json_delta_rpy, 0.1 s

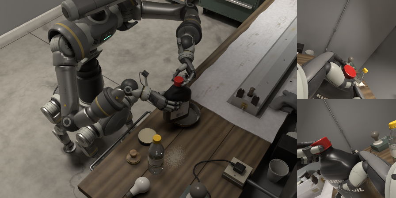R 676 -67 183, 45 83 -32, 88 -47 2, 51, tips 7 6 104, 16 69 105, 2 70 105, -11 70 102, -23 70 92. L 678 -60 273, -5 -95 -31, -100 6 0, 21, tips 12 -14 104, 13 -57 106, 5 -38 53, -9 -35 48, -18 -35 43. Camera 1106 -824 1106, -41 54 -73, 79 61 1

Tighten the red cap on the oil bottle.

{"right": {"grip": 0.45}, "left": {"position": {"x": 0.9, "y": 0.0, "z": -0.1}, "rotation": {"roll": -0.1, "pitch": -0.5, "yaw": -2.5}, "grip": 0.07, "thumb": {"thumb_x": 0.8, "thumb_y": -2.0, "thumb_z": -1.0}, "index": {"index_x": 0.2, "index_y": 1.0, "index_z": -0.9}}}
